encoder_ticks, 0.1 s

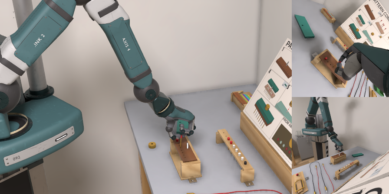R joints -67 39 121 -17 0, 247 478 95, 0 0 -100, 39 92 0, 0, tips 18 36 107, 19 55 108, 7 45 65. Torso joints 751. Base. Camera 1064 -379 837, -67 59 -44, 68 73 -6
1286,2493,3423,1855,2049,0,18,36,107,19,55,108,7,45,65,751,0,0,2048

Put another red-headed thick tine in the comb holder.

1286,2491,3429,1851,2049,0,19,41,105,19,51,106,7,45,64,751,0,0,2048
